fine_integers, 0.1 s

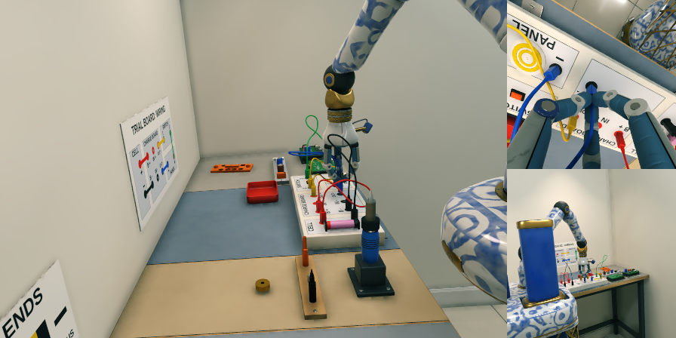R 304 -412 883, 0 0 -100, 3 100 0, 1, tips 0 -8 146, 8 5 146, -8 5 146. Base. Camera 483 547 1234, 4 -95 -31, -100 -2 -8
30387,-41215,88262,-478,-31397,20,122,0,-802,14624,773,453,14556,-757,458,14596,0,0,0

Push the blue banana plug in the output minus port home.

30387,-41218,87641,-478,-31396,18,0,0,-502,14424,470,252,14355,-357,258,14396,0,-4,0
